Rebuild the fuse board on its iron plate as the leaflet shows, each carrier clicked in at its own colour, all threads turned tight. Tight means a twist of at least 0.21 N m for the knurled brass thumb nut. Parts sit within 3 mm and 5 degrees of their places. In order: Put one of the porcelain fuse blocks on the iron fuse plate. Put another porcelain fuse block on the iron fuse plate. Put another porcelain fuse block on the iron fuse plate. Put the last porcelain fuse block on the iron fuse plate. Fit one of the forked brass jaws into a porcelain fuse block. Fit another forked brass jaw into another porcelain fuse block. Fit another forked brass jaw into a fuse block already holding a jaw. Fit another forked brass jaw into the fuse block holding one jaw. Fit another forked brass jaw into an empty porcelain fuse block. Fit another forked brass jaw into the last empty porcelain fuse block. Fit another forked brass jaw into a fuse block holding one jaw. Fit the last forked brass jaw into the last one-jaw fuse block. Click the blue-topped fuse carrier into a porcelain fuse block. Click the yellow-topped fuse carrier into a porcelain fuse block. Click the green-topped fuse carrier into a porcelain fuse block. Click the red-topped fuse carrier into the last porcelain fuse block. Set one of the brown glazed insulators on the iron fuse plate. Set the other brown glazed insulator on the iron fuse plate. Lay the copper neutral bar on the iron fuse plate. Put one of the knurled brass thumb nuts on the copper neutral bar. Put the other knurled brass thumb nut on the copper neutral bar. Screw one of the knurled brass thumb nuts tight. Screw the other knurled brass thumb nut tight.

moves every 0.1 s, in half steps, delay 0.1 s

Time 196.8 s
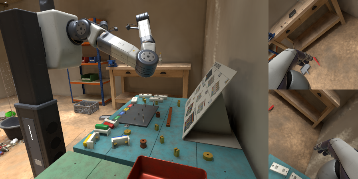C514 R521507500500600500537500593096t515488623i521606624m504606625r487607622l472604602e513514417 L455498590500600500463500407096t515512623i521394624m504394625r487393622l472396602e368479567

hold
B500500498
B501500493
B502500487
B502500480
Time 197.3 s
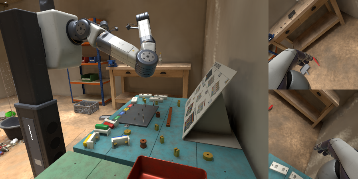C514 R522507496500600500539500592096t515488623i521606624m504606625r487607622l472604602e513514414 L459498588500600500461500408096t515512623i521394624m504394625r487393622l472396602e370479568

B503500473
B504500467
B505500460
B505501455
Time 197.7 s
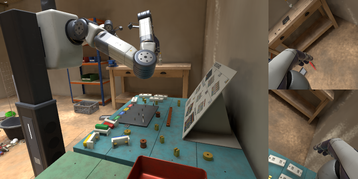C514 R527507485500600500548500588096t515488623i521606624m504606625r487607622l472604602e509515404 L472498582500600500453500412096t515512623i521394624m504394625r487393622l472396602e383479570

B506501449
B507501445
B508502440
B509502434
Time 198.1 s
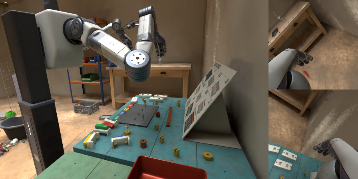C514 R531507464500600500562500579096t515488623i521606624m504606625r487607622l472604602e500515387 L494498569500600500439500421096t515512623i521394624m504394625r487393622l472396602e404479572

B509502430
B510503428
B510505425
B510506421
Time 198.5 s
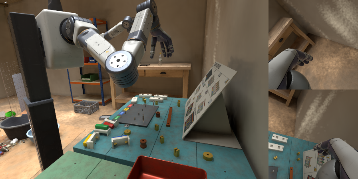C514 R531507432500600500579500561096t515488623i521606624m504606625r487607622l472604602e484515368 L521498544499600500421500439096t515512623i521394624m504394625r487393622l472396602e431479570

B511505419
B511506418
B510508417
B510509416
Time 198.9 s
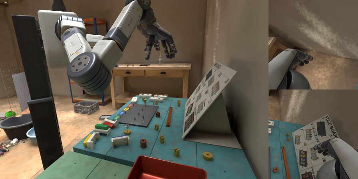C514 R524507406500600500591500542096t515488623i521606624m504606625r487607622l472604602e461515352 L538498517499600500409500458096t515512623i521394624m504394625r487393622l472396602e459479561

B509509416
B509509416
B508509419
B507510420
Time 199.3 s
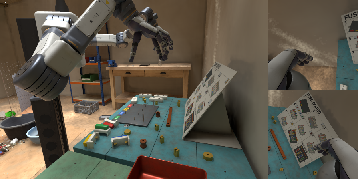C514 R507507380500600500598500518096t515488623i521606624m504606625r487607622l472604602e432515343 L549498483500600500402500482096t515512623i521394624m504394625r487393622l472396602e484479546

B506510422
B505510425
B504509429
B503508431
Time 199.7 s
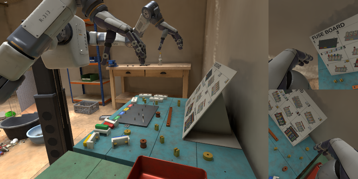C514 R482507359500600500600500492096t515488623i521606624m504606625r487607622l472604602e404515342 L549498448500600500400500508096t515512623i521394624m504394625r487393622l472396602e501479527

B503508436
B502508440
B501507446
B501506450
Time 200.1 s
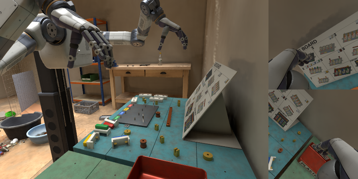C514 R464507349500600500597500476096t515488623i521606624m504606625r487607622l472604602e381515346 L544498427500600500403500524096t515512623i521394624m504394625r487393622l472396602e510479510

B501505456
B501504462
B500504468
B500503475
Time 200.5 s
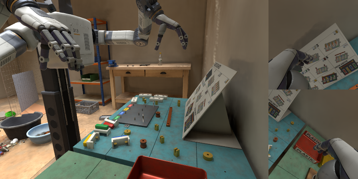C514 R449507344500600500594500465096t515488623i521606624m504606625r487607622l472604602e366515351 L538498411500600500406500535096t515512623i521394624m504394625r487393622l472396602e514479498

B500502482
B500501488
B500500494
hold
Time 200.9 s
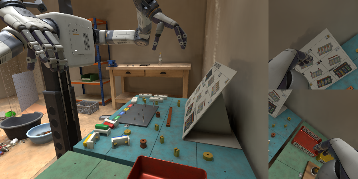C514 R444507342500600500592500461096t515488623i521606624m504606625r487607622l472604602e361515352 L535498406500600500408500539096t515512623i521394624m504394625r487393622l472396602e515479494

hold
hold
R500502500 L500502500
R500514500e500514500 L500514500e500514500
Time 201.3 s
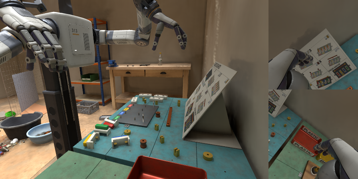C514 R444507342500600500592500461096t515488623i521606624m504606625r487607622l472604602e361515352 L535498406500600500408500539096t515512623i521394624m504394625r487393622l472396602e515479494

R500528500e500528500 L500528500e500528500
R500532500e500532498 L500532500e500532500
R500522500e500522498 L500522500e500522500
R500508500 L500508500
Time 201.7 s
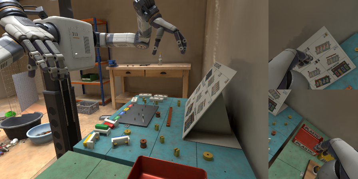C514 R444513342500600500592500461096t515488623i521606624m504606625r487607622l472604602e361520352 L535503406500600500408500539096t515512623i521394624m504394625r487393622l472396602e515484494

hold
hold
hold
hold
hold
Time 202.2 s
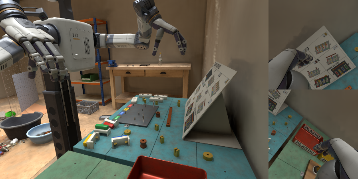C514 R443513342500600500592500461096t515488623i521606624m504606625r487607622l472604602e361520352 L535503406500600500408500539096t515512623i521394624m504394625r487393622l472396602e515484494

Lr500501500
Li501500500m501500500r500518501l500505503
Li502500500r501548490l503533506
Li502500500m502500500r502562461l507560489
